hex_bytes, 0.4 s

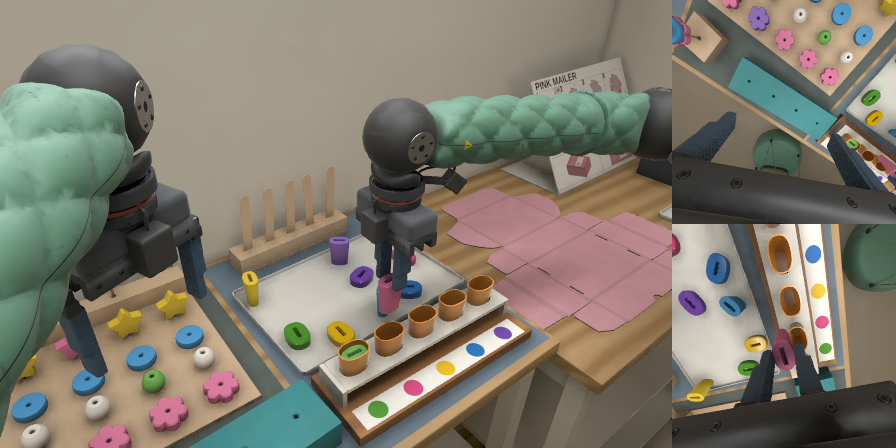R 74 434 549, 0 100 0, 56 0 -83, 25. L -181 328 349, 0 100 0, 53 0 85, 110. Camera 601, -1 54 84, 100 1 0

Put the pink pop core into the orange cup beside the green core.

76E8C286B800800800D428007FA800800800800000
